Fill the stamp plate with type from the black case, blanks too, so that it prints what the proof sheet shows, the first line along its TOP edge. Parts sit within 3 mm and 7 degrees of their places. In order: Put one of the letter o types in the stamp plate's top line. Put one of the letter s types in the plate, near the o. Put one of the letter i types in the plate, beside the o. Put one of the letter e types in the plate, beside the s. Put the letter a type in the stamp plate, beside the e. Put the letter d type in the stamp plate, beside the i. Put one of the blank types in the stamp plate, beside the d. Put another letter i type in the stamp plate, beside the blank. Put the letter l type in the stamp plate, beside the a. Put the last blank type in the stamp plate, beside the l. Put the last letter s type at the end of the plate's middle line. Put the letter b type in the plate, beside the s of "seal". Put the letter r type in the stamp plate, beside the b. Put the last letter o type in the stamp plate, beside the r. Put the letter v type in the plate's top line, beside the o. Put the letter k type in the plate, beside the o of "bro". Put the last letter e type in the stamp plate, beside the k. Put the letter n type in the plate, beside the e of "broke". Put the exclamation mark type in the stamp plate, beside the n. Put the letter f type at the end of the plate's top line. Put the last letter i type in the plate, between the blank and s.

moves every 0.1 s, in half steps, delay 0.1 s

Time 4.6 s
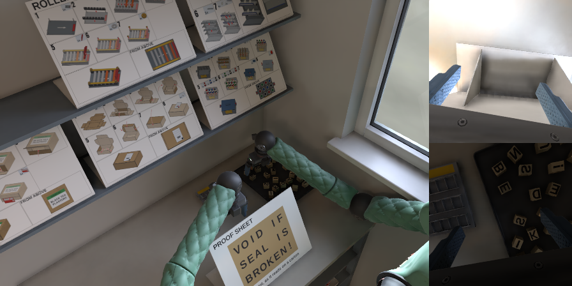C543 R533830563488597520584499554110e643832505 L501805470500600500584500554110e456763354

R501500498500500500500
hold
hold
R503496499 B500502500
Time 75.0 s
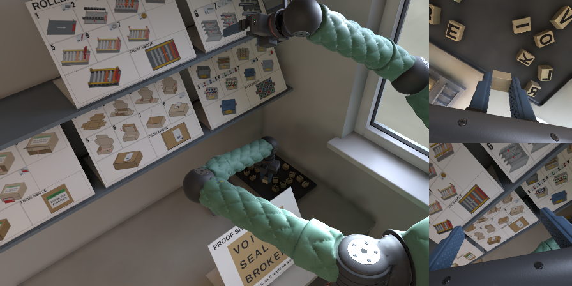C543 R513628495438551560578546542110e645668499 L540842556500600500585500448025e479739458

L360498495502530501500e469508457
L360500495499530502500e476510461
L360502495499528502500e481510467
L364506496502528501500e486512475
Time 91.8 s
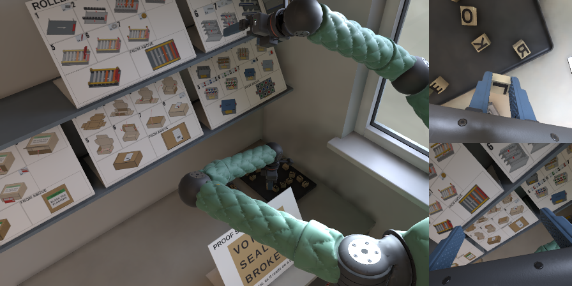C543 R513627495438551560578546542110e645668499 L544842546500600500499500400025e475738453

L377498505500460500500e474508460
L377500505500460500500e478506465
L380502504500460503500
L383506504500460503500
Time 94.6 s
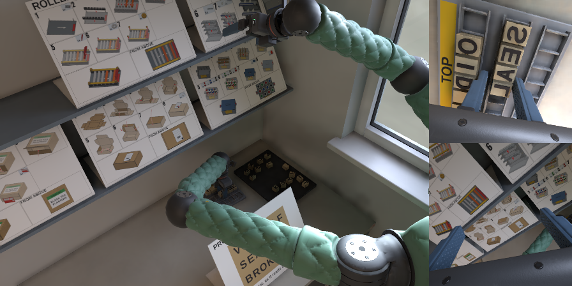C543 R512628497438551560578546541110e646668499 L491858550500600500555500417036e466745438

hold
hold
L503488500e511502522
L502480501
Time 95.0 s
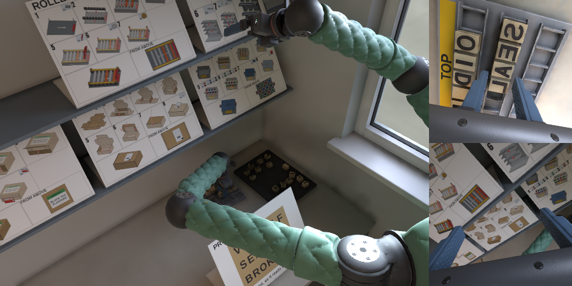C543 R513627495438551560578546542110e646668499 L491856549500600500555500417036e466744437

L506466502
L516456501
L538448512
L562450523500498500500
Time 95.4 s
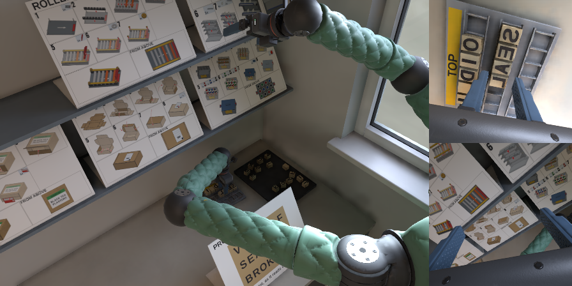C543 R513628496438551560578546542110e646668499 L493849550500600500555500417036e465741437

L590460538e537498562
L613472552500496500500e553502585
L624484560499496502500e564512593
L626494564500496500500e572520596
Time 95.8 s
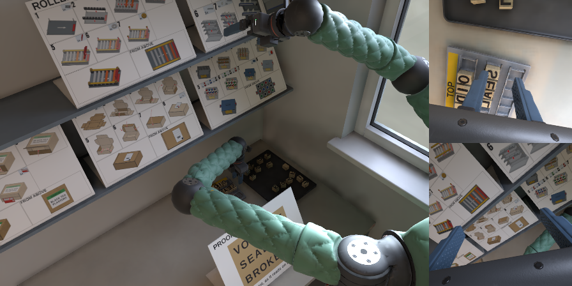C543 R513627495438551560578546542110e646668500 L513842559500600500557500418036e471738447

L627496566500496500500e581520598
L627496569500496500500e590520599
L624500567500496500500e594526592
L625506565e601534590
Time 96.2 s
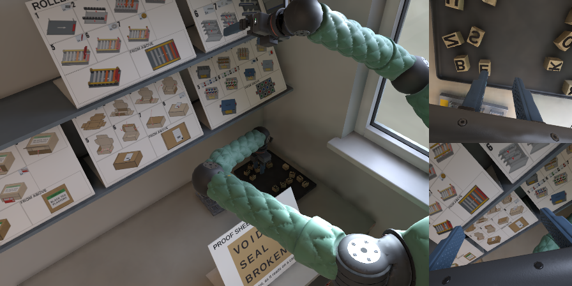C543 R513628496438551560578546542110e646668499 L539843574500600499559500419036e486740466

L622514566502496501500e607536584
L615520563e612540581
L594522551e597538560
L572524536501498498500e582538547
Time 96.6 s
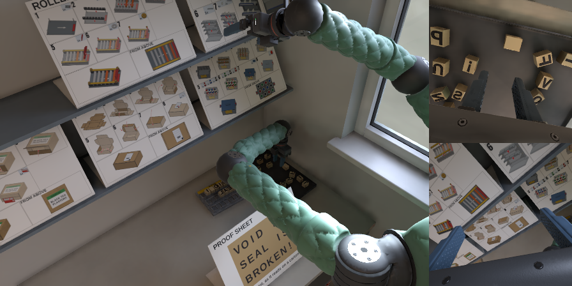C543 R513627496438551560578546542110e645667499 L565847588499600499561500421036e506745482

L542516520
L520510507
L504502501502500501500
L504498498
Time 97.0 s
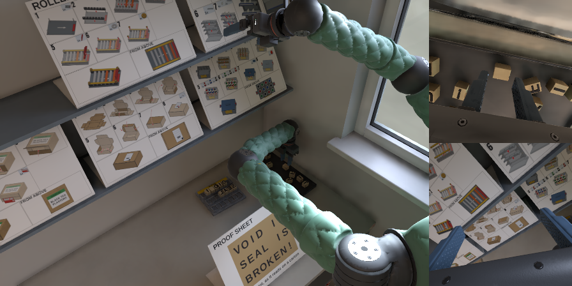C543 R513627496438551560578546542110e645667498 L572851593500600499562499422036e515748488

hold
hold
L504510498
L505524496
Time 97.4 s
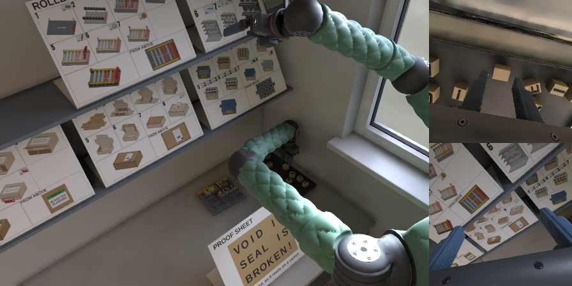C543 R513627496438551560578546542110e645668499 L573851593500600500562500421036e516749488

L503530495
L502524497
L500518497
L501512498500500500464
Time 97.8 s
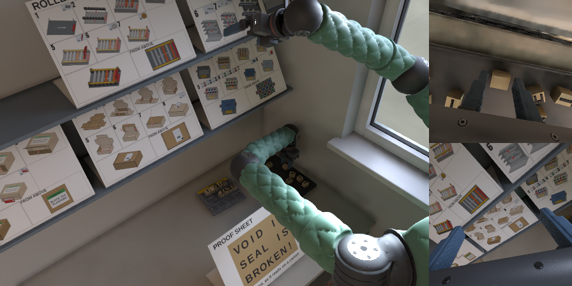C543 R513627496438551560578546542110e645668499 L573857592500600500562500421036e517752489

hold
hold
hold
L502496497
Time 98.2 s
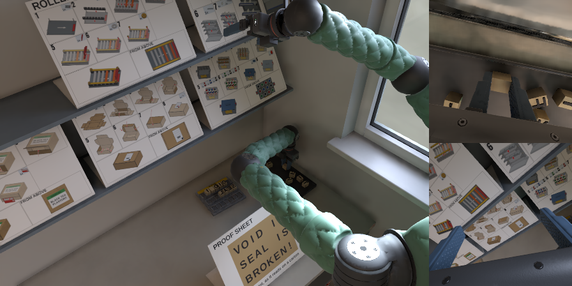C543 R513627496438551560578546542110e645668499 L573859593500600500562500421025e518754489

hold
hold
L501486498
L502474497
L502458497e509488508
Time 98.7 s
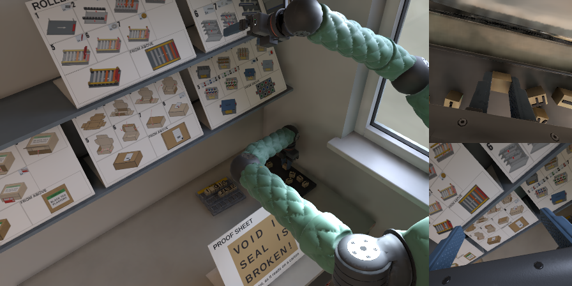C543 R513628496438551560578546542110e645668499 L573857592500600500562500421025e518754488

L498450496
L489442492
L474444482
L445456467500502500500
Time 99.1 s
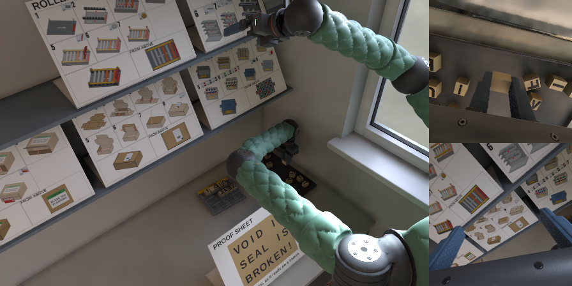C543 R513627496438551560578546542110e645668499 L571849592500600500562500421025e514748487

L417468452e438488459
L396482440500502500500e427490447
L385490434500504500500e426494441
L380496431e428500435
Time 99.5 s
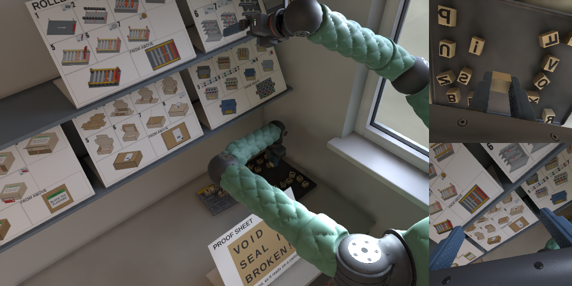C543 R513628495438551560578546542110e645668499 L552842581500600501560501420025e498742477

L379496433497504500500e433502432
L380498431e437504429
L378498430500504500500e438502428
L378500430e444502430
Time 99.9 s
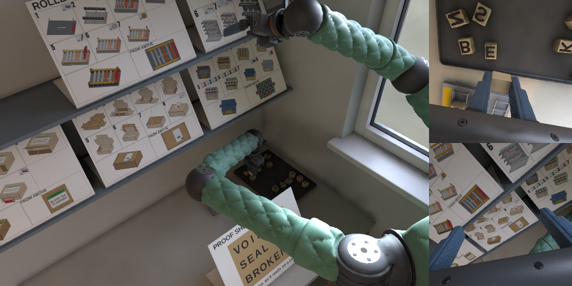C543 R513627496438551560578546542110e646667499 L525842566500600500558500419025e480740460

L375502430500504500500e450506429
L383506433e460508435
L391512436499502502500e466510440
L413512449499502502500e478512458
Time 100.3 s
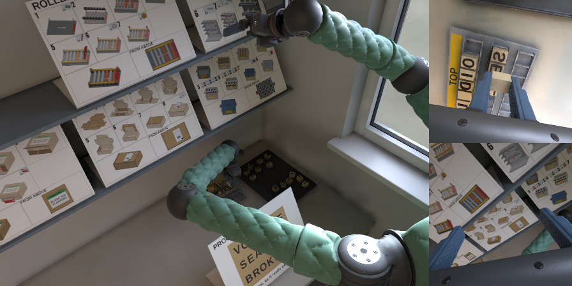C543 R513627495438551560578546542110e646668499 L499844552500600500556500417025e467738441

L434512462e488512475
L463508479
L484504489
L495502494
